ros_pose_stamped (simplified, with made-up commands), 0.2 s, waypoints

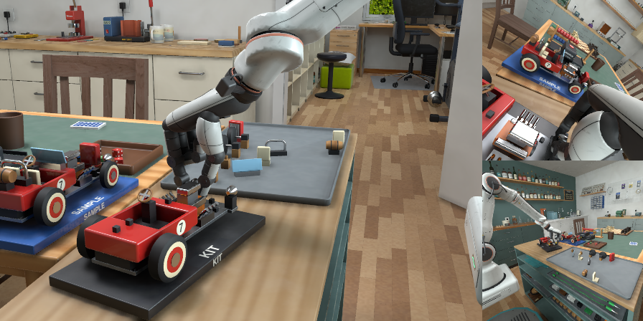R 658 139 812, 3 2 -100, 98 -22 3, 1, tips 22 48 176, 23 77 178, 9 64 89, -15 61 80, -31 60 72. Base. Camera 305 948 1137, 30 -91 -30, -95 -31 1
pose: {position: {x: 0.6577, y: 0.1390, z: 0.8118}, orientation: {x: 0.780, y: 0.625, z: 0.016, w: 0.003}}
gripper: {position: 0.0008}
thumb: {thumb_x: 0.0219, thumb_y: 0.0484, thumb_z: 0.1761}
index: {index_x: 0.0232, index_y: 0.0775, index_z: 0.1783}
middle: {middle_x: 0.0095, middle_y: 0.0635, middle_z: 0.0892}
ring: {ring_x: -0.0148, ring_y: 0.0609, ring_z: 0.0795}
little: {little_x: -0.0315, little_y: 0.0597, little_z: 0.0721}
base: {forward: 0.0000, left: 0.0000, turn_left: 0.000}

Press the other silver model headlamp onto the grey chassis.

pose: {position: {x: 0.6562, y: 0.1365, z: 0.8131}, orientation: {x: 0.781, y: 0.624, z: 0.013, w: 0.005}}
gripper: {position: 0.0000}
thumb: {thumb_x: 0.0252, thumb_y: 0.0844, thumb_z: 0.1621}
index: {index_x: 0.0301, index_y: 0.0413, index_z: 0.1610}
middle: {middle_x: 0.0095, middle_y: 0.0635, middle_z: 0.0890}
ring: {ring_x: -0.0143, ring_y: 0.0606, ring_z: 0.0789}
little: {little_x: -0.0309, little_y: 0.0597, little_z: 0.0720}
base: {forward: 0.0001, left: 0.0000, turn_left: 0.000}
